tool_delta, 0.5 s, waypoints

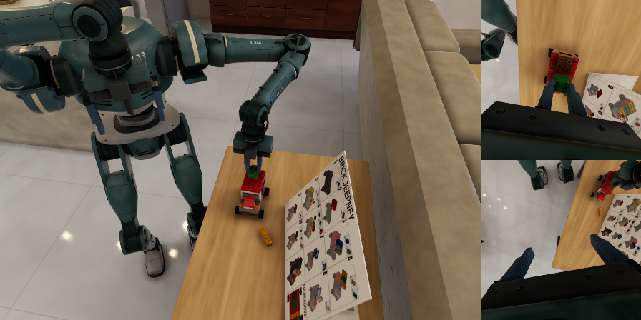R -234 424 550, 0 100 0, 95 0 32, 110. L 17 767 742, 0 100 0, 97 0 -24, 25. Base. Camera 929, -2 70 71, 100 3 0

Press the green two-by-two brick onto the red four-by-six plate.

R500500500 L503500519500500500475 B500500500
